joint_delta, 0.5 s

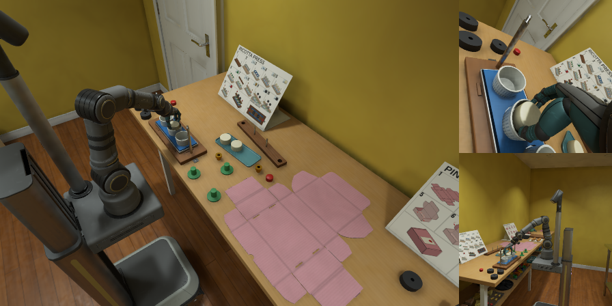R joints -12 4 21 124 -11 17 13, 409 240 970, -1 0 -100, 87 50 -1, 43, tips 13 10 104, 20 65 105, 5 66 106. Torso joints 539. Base. Camera 42 -739 1780, 41 58 -71, 82 -58 0

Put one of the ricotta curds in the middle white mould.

R519486490479531532471516t500492500i500511500m500511500 B500500500
